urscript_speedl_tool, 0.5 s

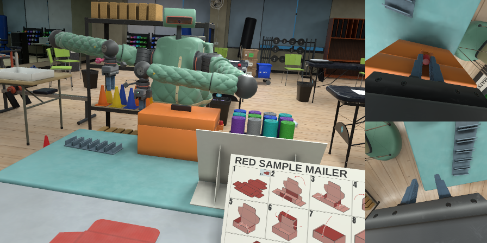R -372 315 1714, 0 100 0, -22 0 -98, 40. L -186 404 1577, 0 100 0, 23 1 97, 16. Camera 586, 1 27 96, 100 -5 0

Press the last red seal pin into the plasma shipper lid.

speedl(in_tool([0.000, 0.000, 0.000, 0.00, 0.00, 0.00]), a=5) # right
rq_move(163) # right
speedl(in_tool([-0.001, 0.000, 0.014, 0.00, 0.00, 0.00]), a=5) # left
rq_move(255) # left
